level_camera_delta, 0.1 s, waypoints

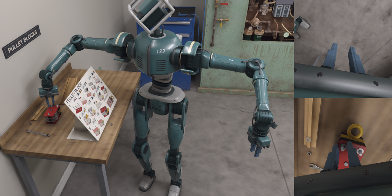R -652 958 1389, -8 100 -3, 92 9 38, 19. L 484 941 911, 0 100 0, 21 0 -98, 26. Base. Camera 1042, -2 56 83, 100 4 0

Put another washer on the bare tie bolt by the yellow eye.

R500499500500500500504 L499500500500500500500 B500500500
